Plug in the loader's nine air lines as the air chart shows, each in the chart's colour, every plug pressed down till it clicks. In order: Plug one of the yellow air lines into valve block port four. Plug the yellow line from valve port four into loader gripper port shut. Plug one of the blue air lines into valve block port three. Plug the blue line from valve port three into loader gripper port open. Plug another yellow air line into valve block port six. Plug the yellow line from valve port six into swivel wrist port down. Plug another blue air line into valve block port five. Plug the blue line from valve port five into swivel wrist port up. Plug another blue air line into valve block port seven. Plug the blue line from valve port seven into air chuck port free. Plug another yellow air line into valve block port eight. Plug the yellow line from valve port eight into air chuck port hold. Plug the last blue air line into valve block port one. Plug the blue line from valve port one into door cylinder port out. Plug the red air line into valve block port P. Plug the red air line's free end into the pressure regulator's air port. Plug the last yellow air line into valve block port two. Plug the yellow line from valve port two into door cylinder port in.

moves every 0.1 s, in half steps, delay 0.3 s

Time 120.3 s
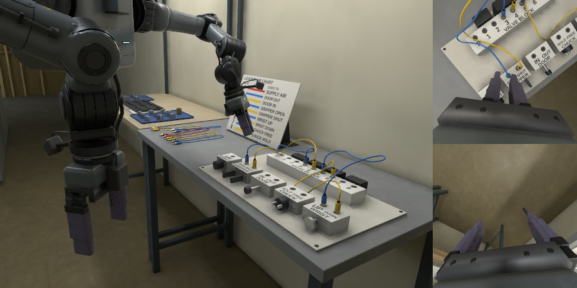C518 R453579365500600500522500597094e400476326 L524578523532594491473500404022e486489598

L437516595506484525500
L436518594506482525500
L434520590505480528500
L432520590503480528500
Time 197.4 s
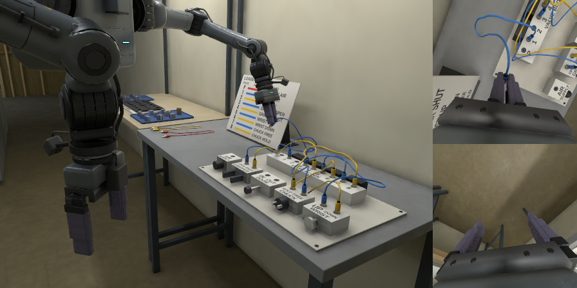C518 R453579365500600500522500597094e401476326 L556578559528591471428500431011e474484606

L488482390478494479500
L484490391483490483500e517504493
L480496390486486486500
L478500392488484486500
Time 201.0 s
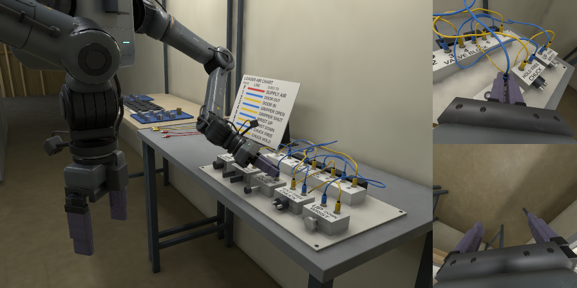C518 R453579365500600500522500597094e401475326 L546598479582549471467500406011e501522564

hold
hold
hold
L496510503503500504500
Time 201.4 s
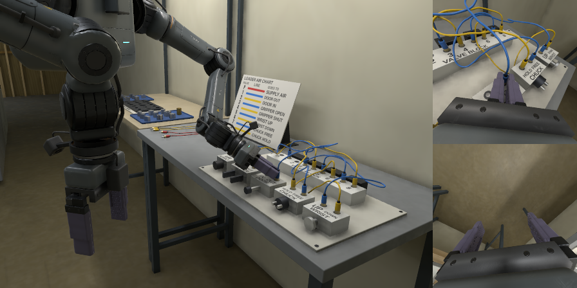C518 R453579365500600500522500597094e401475326 L546599479582549471467500406011e501522564

L500504500500500500511
L500502500
hold
hold
hold
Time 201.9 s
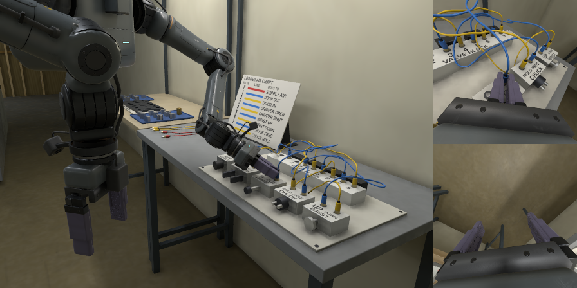C518 R453579365500600500522500597094e401476326 L546599479583548471467500406011e501523564

hold
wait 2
L479486507
L456472517e484506525
L450458530501498504500e480498540
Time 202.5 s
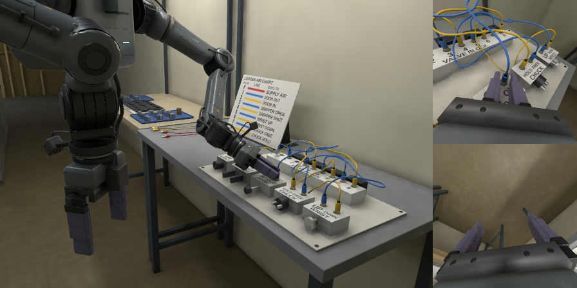C518 R453579365500600500522500597094e401476326 L546599479582549471467500406022e501522564

L454446540503498508500
L462434553504496510500
L467434568504494513500e461458585
L476452587504494513500e443448600
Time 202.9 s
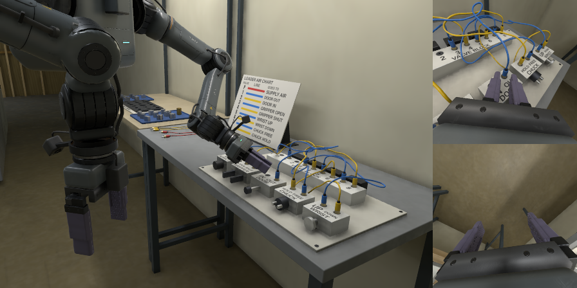C518 R453579365500600500522500597094e401476326 L537592483581551472468499405022e498520572

L486472602504492512500
L495488606504492510500
L495498608504492510500
L493500608502492512500
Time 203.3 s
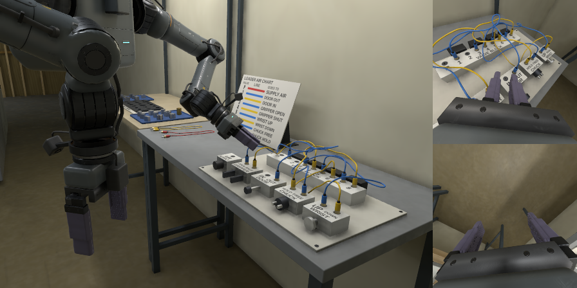C518 R453579365500600500522500597094e401476326 L531580500577559477472500404022e487509592

L491502609502492512500
L485504608502492510500
L479506607502490510500
L468508604502488510500
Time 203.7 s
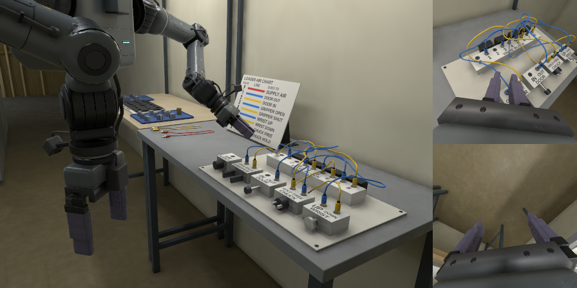C518 R453579365500600500522500597094e401476326 L529579523574566483478500402022e468494608

L462510601501488508500
L455512599501486508500e421462515
L449514598501486508500
L444514594502486510500
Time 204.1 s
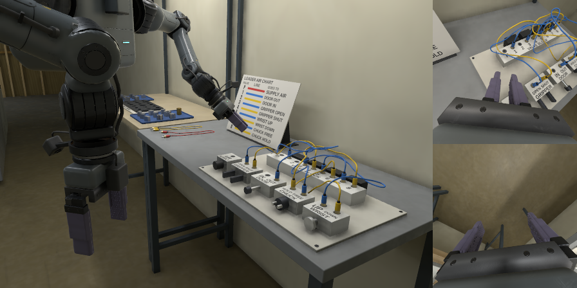C518 R453579365500600500522500597094e401476326 L524580547570571490486499401022e450483614

L438516593502486512500
L436516590500484514500e437460496
L431518584501484518500e440464494
L426518581499484520500
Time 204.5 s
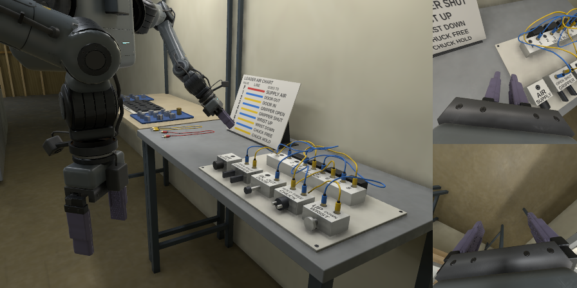C518 R453579365500600500522500597094e401476326 L512583568565576497496500400022e434474615

L422516578498482523500
L419516576498482525500
L419518574498482527500e474466488
L422516569495482529500e482472489
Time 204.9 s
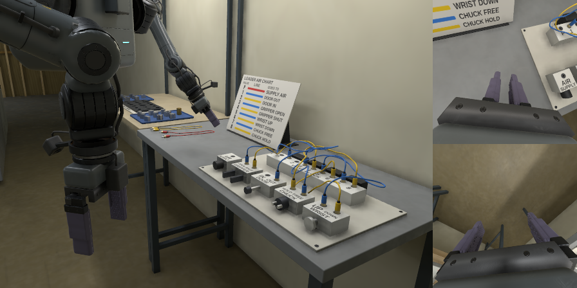C518 R453579365500600500523500597094e401475326 L496587586554584504509499400022e423465613

L427514563493484532500e495476493
L434514555493486534500e508482497
L439512547491486534500e516490499
L442512542489486534500e521496503
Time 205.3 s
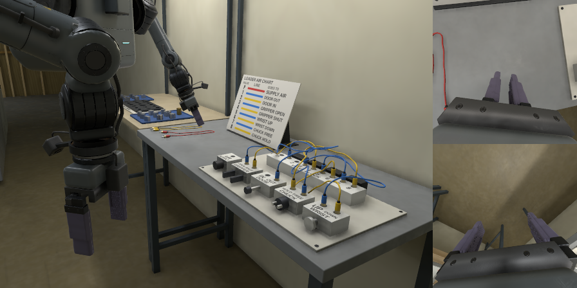C518 R453579365500600500522500597094e401476326 L478590602535593507522499403022e419458611

L444512544489488534500e527502506
L446512541489488534500e532508507
L444512542489486534500e532512507
L444512542487488533500
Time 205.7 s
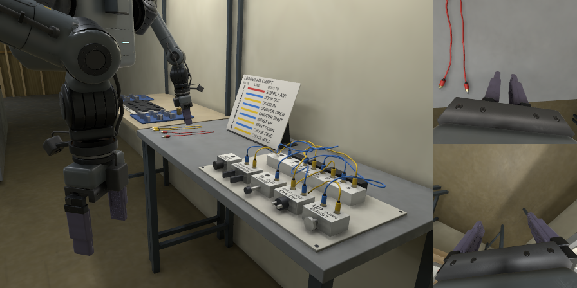C518 R453579365500600500522500597094e401475326 L464593612510599502533499405022e423457611

L446512541487488531500
L452518538487488531500
L459522533487490531500
L464526528486492529500
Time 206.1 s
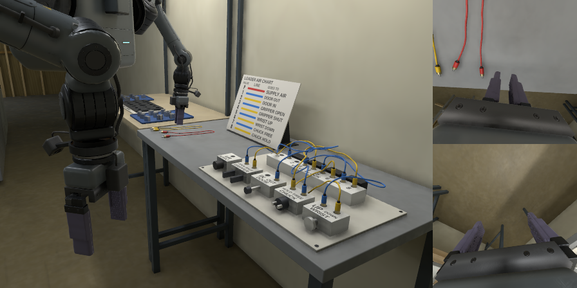C518 R453579365500600500522500597094e401476326 L452596621485599493542499409022e430461613

L468530526486492525500
L475528520489494520500
L482522515492496515500
L491512508495498509500
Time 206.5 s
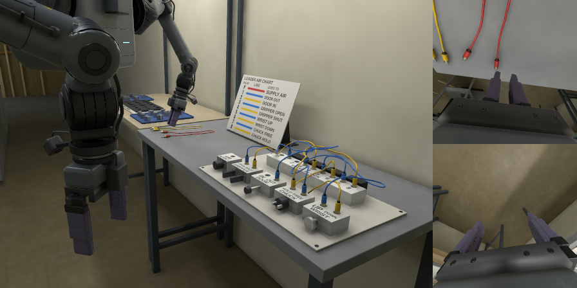C518 R453579365500600500522500597094e401476326 L443601628465592480549499413022e443472615

L496504503499498504500
hold
hold
hold
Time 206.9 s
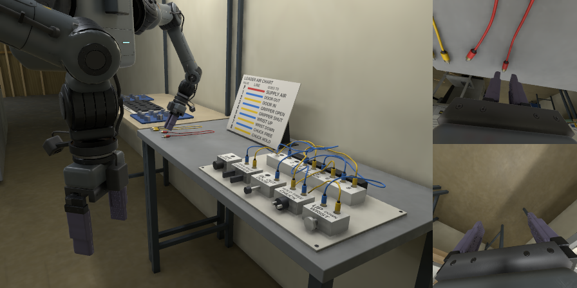C518 R453579365500600500522500597094e401476326 L440604631457587474551499414022e448478615

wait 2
L500518500500504500500
L500534502500506500500
L500538500500504500500
L500532500
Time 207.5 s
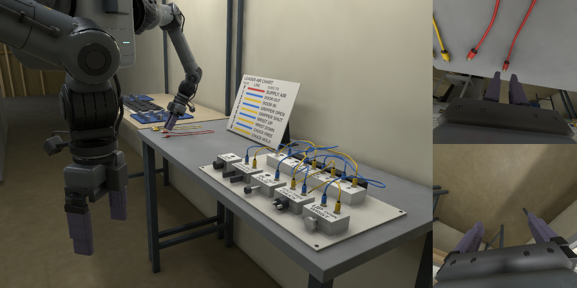C518 R453579365500600500522500597094e401476326 L440605631457587474552500414022e449479614

L500522500500502500500
L500512500
L500506502
L500502502
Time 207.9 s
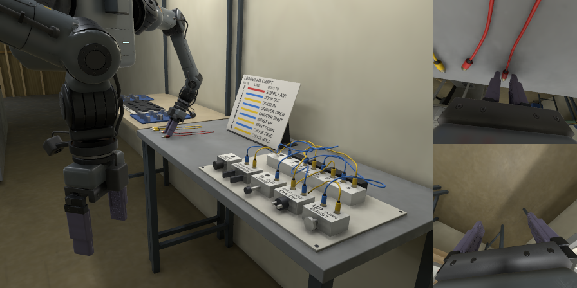C518 R453579365500600500522500597094e401476326 L440613631456586475549500413022e453485614

hold
L500502502502500500478
hold
hold
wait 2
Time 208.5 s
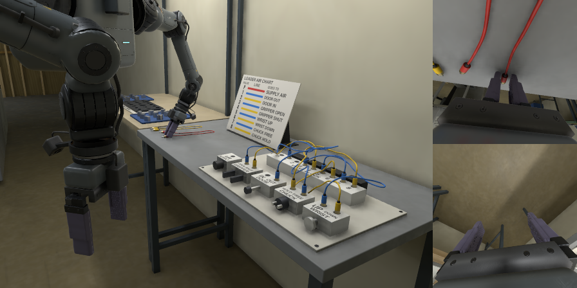C518 R453579365500600500522500597094e401476326 L440613631456586475549500413022e453486614

hold
hold
hold
L511476494501504496500
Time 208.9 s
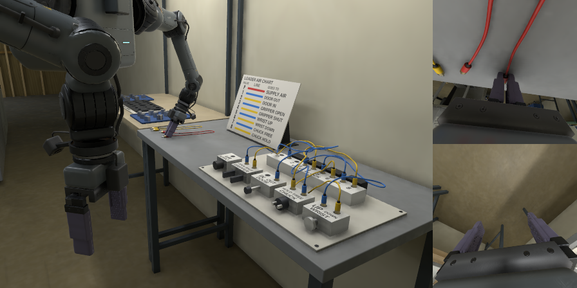C518 R453579365500600500522500597094e401476326 L440613631456586476549500413011e453486614

L526448488503506493500
L538430484504508489500
L549428476506512487500
L561438464507516483500e447448501
L575454453508520476500
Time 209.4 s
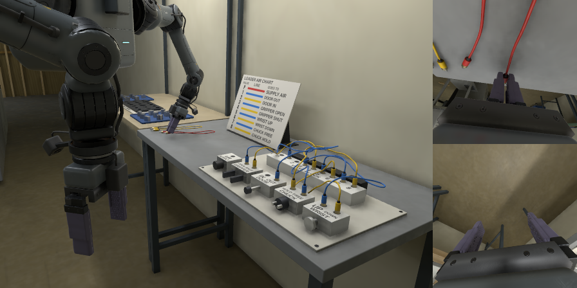C518 R453579365500600500522500597094e401476326 L445604629460589480545500411011e446476615

L583466448510522474500
L587472447510522472500
L588476445507520470500
L588476443505520469500
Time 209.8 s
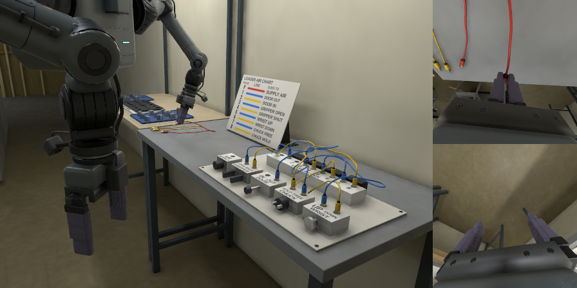C518 R453579365500600500522500597094e401475326 L460593620473596491531500405011e437466614

L585476439505520469500e484498499
L585478437505520469500e488504500
L584478434503518467500e492506501
L582478432501518467500e496508503
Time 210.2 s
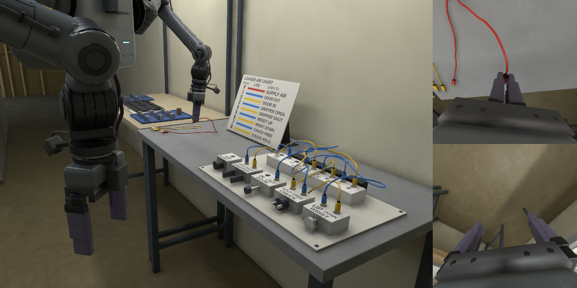C518 R453579365500600500522500597094e401476326 L480587607495600499516500401011e433463614

L582480430501518467500
L583480428500516465500
L585478425498514466500
L583480424498512466500
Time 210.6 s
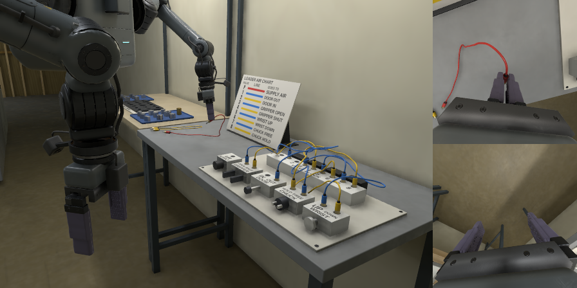C518 R453579365500600500523500597094e401475326 L498583593519598500502500400011e433465614

L582482422496512466500
L580482422496512466500
L583484424496510466500
L583484424496508466500
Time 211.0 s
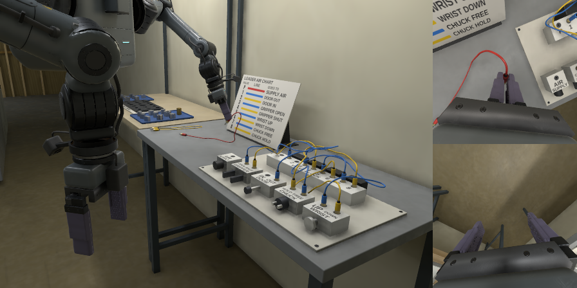C518 R453579365500600500522500597094e401475326 L517578576544590496492500400011e438470615

L583486424495506466500
L583488426495504466500
L583488426495504466500
L581492428495502468500
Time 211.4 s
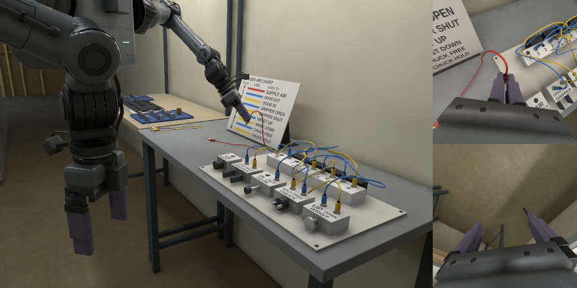C518 R453579365500600500522500597094e401475326 L535575559564576491486500401011e449478614

L573512435495502472500
L560536446496502476500
L541558463497502482500e561566462
L525572480498500488500
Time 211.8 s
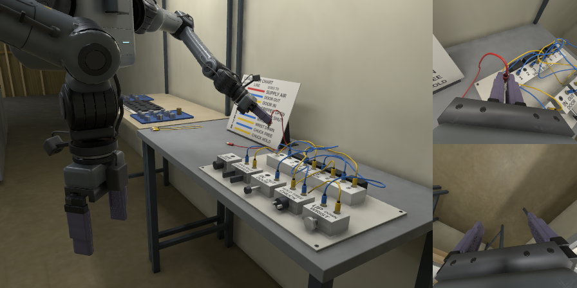C518 R453579365500600500522500597094e401475326 L553574544580559487484500401011e464490610

L516568489
L509558492500500498500
L503532495500500498500
L500512500
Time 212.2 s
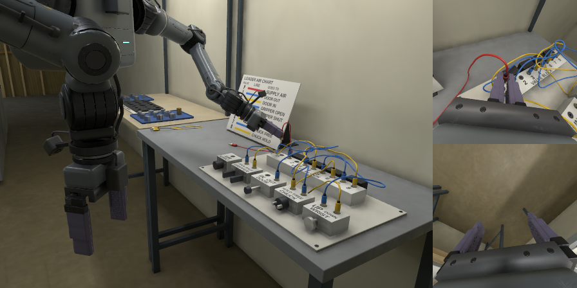C518 R453579365500600500522500597094e401475326 L560588538585551486484500401011e474503602

L500502502
hold
hold
hold
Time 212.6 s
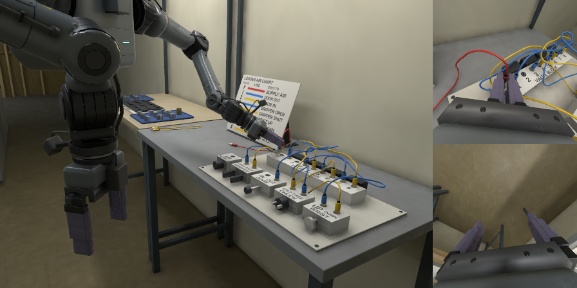C518 R453579365500600500522500597094e401475326 L560592537585550486484500401011e476506601

hold
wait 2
L500508500
L502516500
L502518498
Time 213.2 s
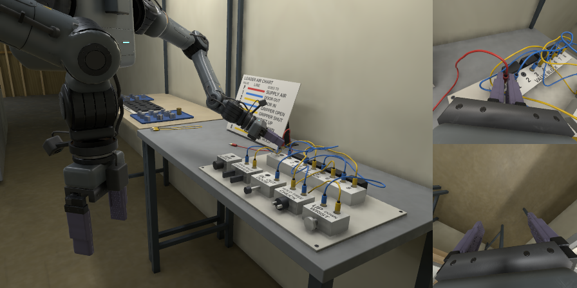C518 R453579365500600500522500597094e401475326 L561592537585550486484500401011e476506601

L500516500
L498516500
L498516500
L498518500502500502500
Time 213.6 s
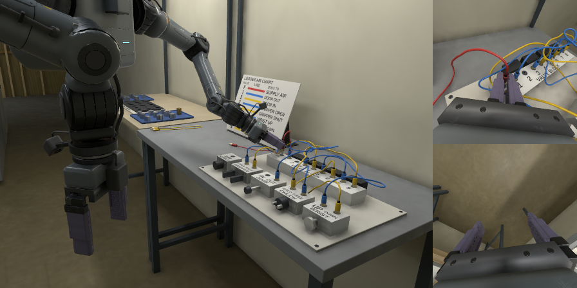C518 R453579365500600500522500597094e401475326 L561595537585550486484500401011e477509599

L496522501
L494524501
L494528503503500506500
L492526503
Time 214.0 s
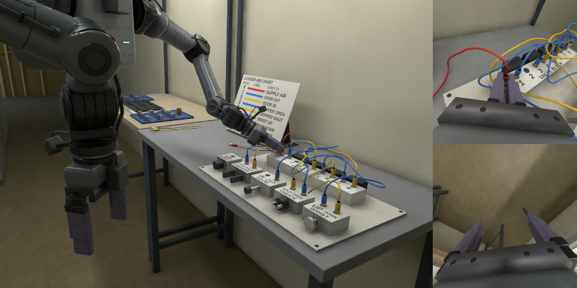C518 R453579365500600500522500597094e401475326 L561598537586550486484500401011e477510598

hold
hold
hold
hold
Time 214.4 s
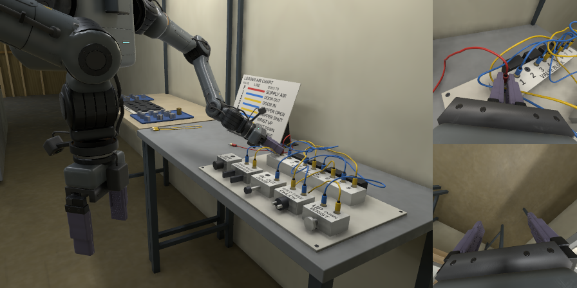C518 R453579365500600500522500597094e401475326 L561599537586550486484500401011e477511598

L496510501501500504500
L500502500500500500511
L500500500
hold
hold
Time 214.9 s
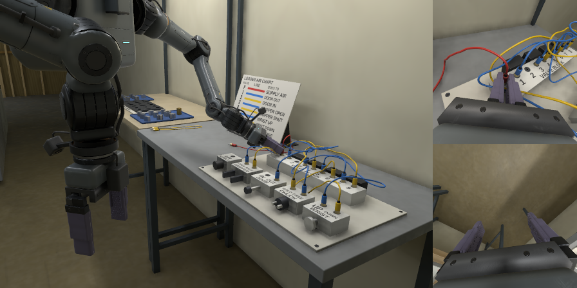C518 R453579365500600500522500597094e401475326 L561599537586549486483500401011e477511598

hold
hold
L477486506
L453470512500500502500
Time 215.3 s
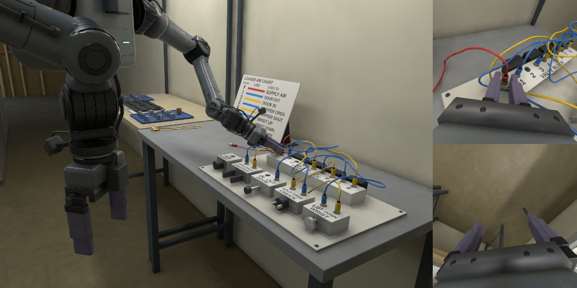C518 R453579365500600500522500597094e401475326 L561599537586549486484500401022e477511598

L449458523502502512500
L462448527504506524500
L475440531507508531500
L481442535508508535500
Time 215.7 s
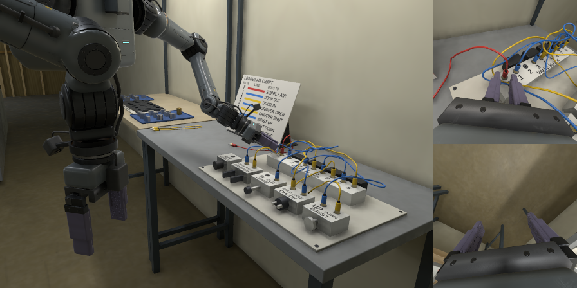C518 R453579365500600500522500597094e401475326 L553593540584553486483500401022e472505603

L491454546508508537500
L501466557508510537500
L515482568510510537500
L522496575510510539500
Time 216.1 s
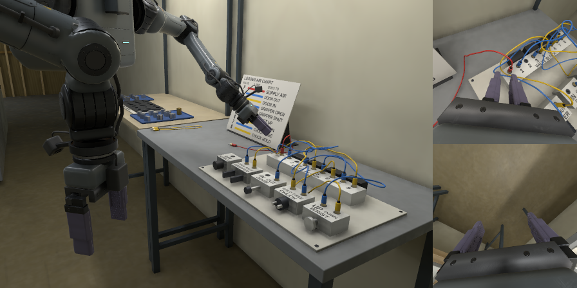C518 R453579365500600500522500597094e401476326 L548582547567572484477500403022e463489610

L520504576512510539500
L514508575512510537500
L499514571512510537500
L486518565514512534500
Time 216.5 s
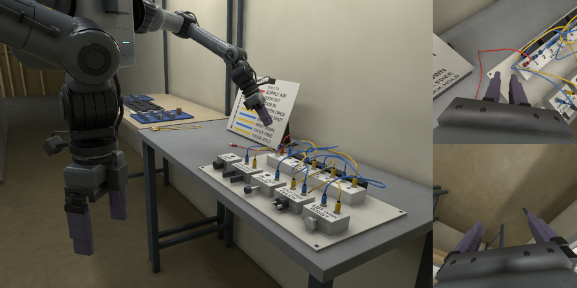C518 R453579365500600500522500597094e401475326 L552580563544589486469500405022e464486610

L469522560514514534500
L456528556516514534500
L442534552518516534500
L433540547517516532500e520506489
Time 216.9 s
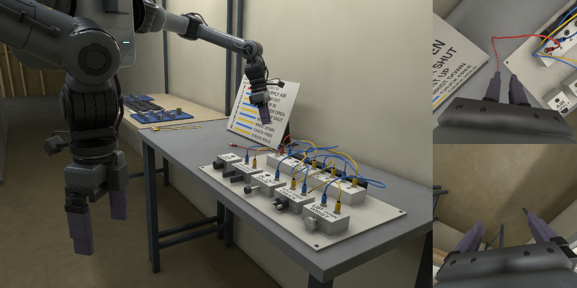C518 R453579365500600500522500597094e401475326 L549583577518598492460500408022e472489607

L426544544517516532500
L428546542517514530500
L431550540519514527500
L443548538518514525500
